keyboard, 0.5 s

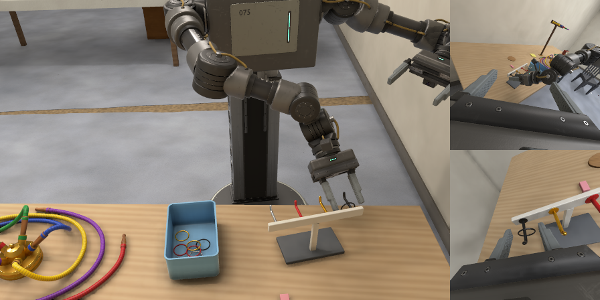R 265 670 705, 26 58 -77, -97 17 -19, 54. L 440 459 871, -75 24 -62, -65 -12 75, 110. Camera 786, -3 58 81, 100 5 0

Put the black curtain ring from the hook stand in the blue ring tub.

R> d1 f5 s3 x27
